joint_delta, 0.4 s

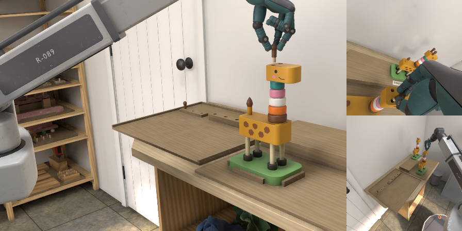R joints 25 115 151 6 -79 -10, 678 -256 334, 0 0 -100, 97 -26 0, 7, tips 15 35 121, 23 55 121, 7 58 123, -8 29 64, -17 31 56. Torso joints 623. Base. Camera 102 -1016 447, 37 89 -27, 91 -40 -6

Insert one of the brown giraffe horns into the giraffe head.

R500493497500507499493t499508497i500499499m500493497r500500498l501500501 B500500500
